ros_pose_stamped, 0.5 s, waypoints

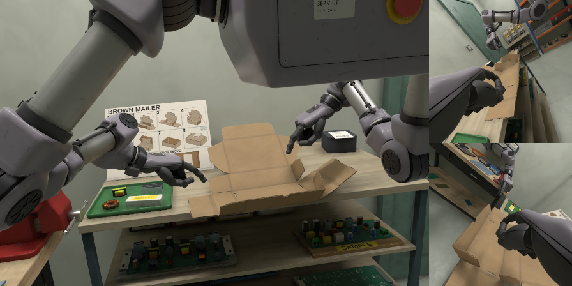R 390 -155 995, 0 11 -99, 4 99 11, 0, tips 32 78 94, 26 110 121, 5 40 64, -11 37 59, -27 36 54. L 319 226 948, 13 -31 -94, -37 87 -34, 0, tips 33 -78 95, 26 -110 122, 5 -40 64, -11 -37 59, -27 -36 54. Base. Camera -448 238 1268, 96 -13 -25, -16 -98 -8
right_pose: {position: {x: 0.3901, y: -0.1553, z: 0.9947}, orientation: {x: 0.019, y: 0.998, z: 0.053, w: 0.001}}
right_gripper: {position: 0.0000}
right_thumb: {thumb_x: 0.0322, thumb_y: 0.0777, thumb_z: 0.0941}
right_index: {index_x: 0.0265, index_y: 0.1104, index_z: 0.1210}
right_middle: {middle_x: 0.0050, middle_y: 0.0400, middle_z: 0.0638}
right_ring: {ring_x: -0.0112, ring_y: 0.0374, ring_z: 0.0587}
right_little: {little_x: -0.0269, little_y: 0.0364, little_z: 0.0542}
left_pose: {position: {x: 0.3188, y: 0.2257, z: 0.9483}, orientation: {x: -0.195, y: 0.966, z: -0.167, w: 0.034}}
left_gripper: {position: 0.0000}
left_thumb: {thumb_x: 0.0327, thumb_y: -0.0778, thumb_z: 0.0947}
left_index: {index_x: 0.0265, index_y: -0.1104, index_z: 0.1215}
left_middle: {middle_x: 0.0050, middle_y: -0.0401, middle_z: 0.0639}
left_ring: {ring_x: -0.0112, ring_y: -0.0373, ring_z: 0.0590}
left_little: {little_x: -0.0268, little_y: -0.0357, little_z: 0.0540}
base: {forward: 0.0000, left: 0.0000, turn_left: 0.000}

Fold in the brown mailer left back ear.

right_pose: {position: {x: 0.4160, y: -0.1401, z: 0.9186}, orientation: {x: 0.020, y: 1.000, z: 0.012, w: 0.000}}
right_thumb: {thumb_x: 0.0329, thumb_y: 0.0785, thumb_z: 0.0947}
right_index: {index_x: 0.0266, index_y: 0.1103, index_z: 0.1210}
right_middle: {middle_x: 0.0050, middle_y: 0.0401, middle_z: 0.0638}
right_ring: {ring_x: -0.0112, ring_y: 0.0374, ring_z: 0.0592}
right_little: {little_x: -0.0266, little_y: 0.0363, little_z: 0.0549}
left_pose: {position: {x: 0.3507, y: 0.2106, z: 0.9319}, orientation: {x: -0.191, y: 0.965, z: -0.174, w: 0.036}}
left_thumb: {thumb_x: 0.0326, thumb_y: -0.0777, thumb_z: 0.0951}
left_index: {index_x: 0.0265, index_y: -0.1105, index_z: 0.1214}
left_middle: {middle_x: 0.0050, middle_y: -0.0401, middle_z: 0.0642}
left_ring: {ring_x: -0.0110, ring_y: -0.0366, ring_z: 0.0596}
left_little: {little_x: -0.0265, little_y: -0.0359, little_z: 0.0545}
